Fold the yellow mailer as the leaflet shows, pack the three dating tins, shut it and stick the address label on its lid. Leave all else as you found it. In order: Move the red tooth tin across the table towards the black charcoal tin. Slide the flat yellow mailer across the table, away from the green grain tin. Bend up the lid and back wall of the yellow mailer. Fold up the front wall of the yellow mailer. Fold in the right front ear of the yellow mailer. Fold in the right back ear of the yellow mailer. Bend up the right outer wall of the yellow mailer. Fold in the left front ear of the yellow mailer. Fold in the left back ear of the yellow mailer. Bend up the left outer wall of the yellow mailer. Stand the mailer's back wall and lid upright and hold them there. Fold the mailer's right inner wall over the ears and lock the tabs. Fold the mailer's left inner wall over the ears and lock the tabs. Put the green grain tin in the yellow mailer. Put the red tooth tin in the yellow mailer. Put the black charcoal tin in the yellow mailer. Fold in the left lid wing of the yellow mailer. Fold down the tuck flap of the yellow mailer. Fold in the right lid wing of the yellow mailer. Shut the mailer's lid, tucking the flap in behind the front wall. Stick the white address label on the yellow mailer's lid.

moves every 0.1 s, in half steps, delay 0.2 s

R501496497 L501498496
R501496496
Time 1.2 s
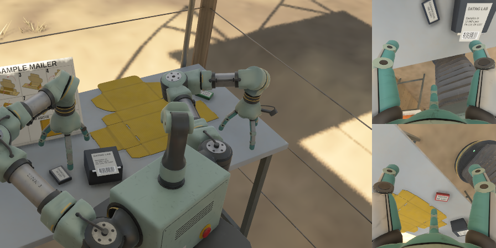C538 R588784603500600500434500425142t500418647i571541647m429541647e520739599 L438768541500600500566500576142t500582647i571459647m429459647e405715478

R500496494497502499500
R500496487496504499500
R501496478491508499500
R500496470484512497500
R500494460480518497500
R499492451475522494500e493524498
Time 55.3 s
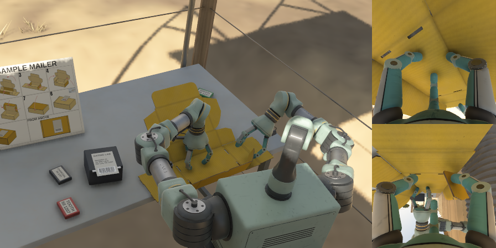C538 R593811613444574464515466407075t500455647i540523646m461522647e664767575 L547820597508600500447505585055t500536647i531482646m469482647e503759538

R437492427i497499500
R453502424
R471512426i497500501 Li513494504
R486520433
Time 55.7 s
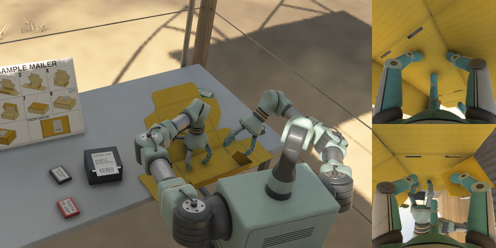C538 R581808606444575464515467407074t500455647i540522646m461522647e661769576 L547820597508600500447505585055t500536647i531482646m469482647e503759538

R495518451i499501500
R497510475i500502500
R495496515
R494480547 Li514494504
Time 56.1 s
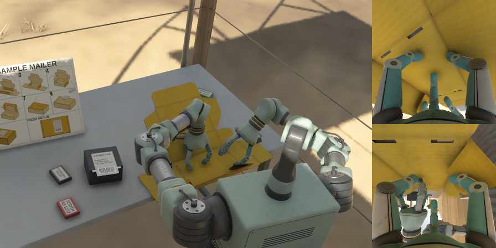C538 R577810596444575464515467407072t500455647i537521647m461522647e664774573 L547820597508600500447505585055t500536647i531482646m469482647e503759538

R501460566i501501500
R514444567i502501500
R534426553
R546418539i501500500
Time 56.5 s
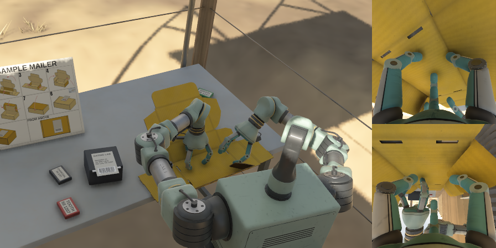C538 R577808600444574464515466407073t500455647i537523647m461522647e662772575 L547820597508600500447505585055t500536647i531482646m469482647e503759538

R540432522
R525458510 Li515494504
hold
hold
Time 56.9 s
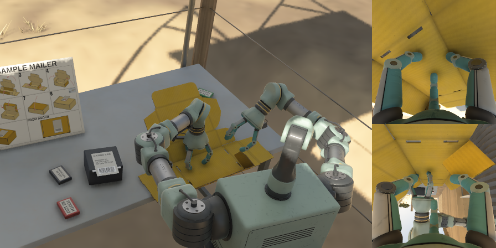C538 R583797607444574464515467407074t500455647i538523647m461522647e662763577 L547820597508600500447505585056t500536647i531482646m469482647e503759538

hold
hold
hold
hold
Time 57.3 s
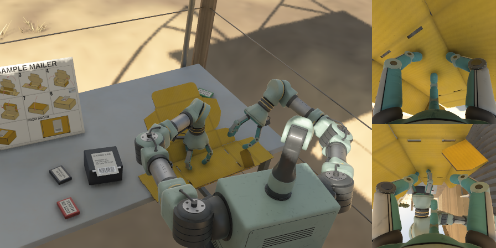C538 R584795608444574464515466407074t500455647i538523647m461522647e663762577 L547820597508600500447505585056t500536647i531482646m469482647e503759538

R521506539 Li515493504
R541512579
R553514600
R552514596
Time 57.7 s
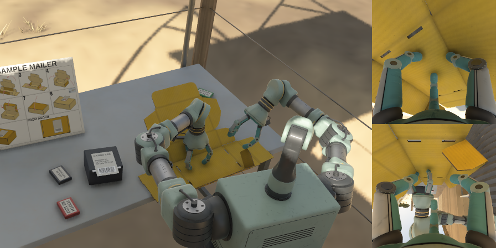C538 R585795608444574464515467407074t500455647i538523647m461522647e663762577 L547820597508600500447505585056t500536647i531482646m469482647e503759538

R546512585
R526514578502510499500
R497522578502530499500 Li515493504
R471536572502548499500
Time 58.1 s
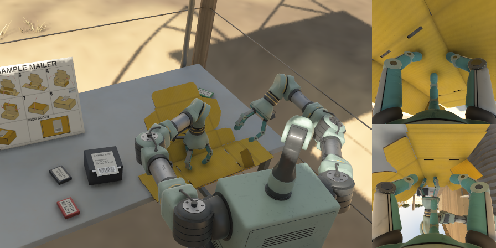C538 R593798623444574463516466407074t500455647i538523647m461522647e654756580 L547820597508600500447505585056t500536647i531482646m469482647e503759538

R457554563499560498500
R460570547500560500500 Lt500499500i516493504
R468582529500550500500
R471578508501536502500
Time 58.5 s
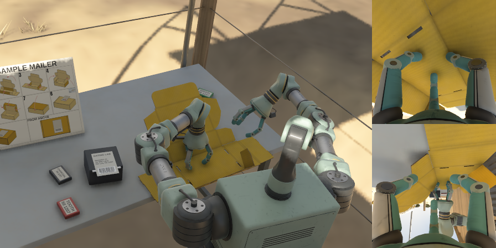C538 R591803635438574475498466406074t500455647i538523647m461522647e646756582 L547820597508600500447505585056t500536647i531482646m469482647e503759538

R463562486501522502500
R462534465e527552480
R471506451e541540479
R493480439502500499500e559526481
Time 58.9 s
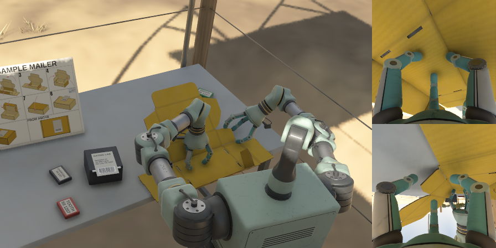C538 R586815639434574489477466409074t500455647i538523647m461522647e649766579 L547820597508600500447505585056t500536647i531482646m469482647e503759538

R511464432502494499500
R514452429500488500500
R503448427500482500500
R480448428498476501500 Li516492504
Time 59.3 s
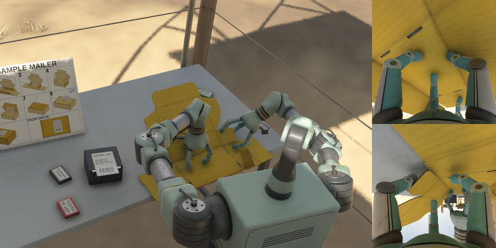C538 R583814631434574491475467409074t500454647i538523647m461522647e658771576 L547820597509600500447505585056t500536647i531482646m469482647e503759538

R458454432500474500500
R438468442500474500500t500502499
R422484454500478500500
R416502469500484500500t500503499
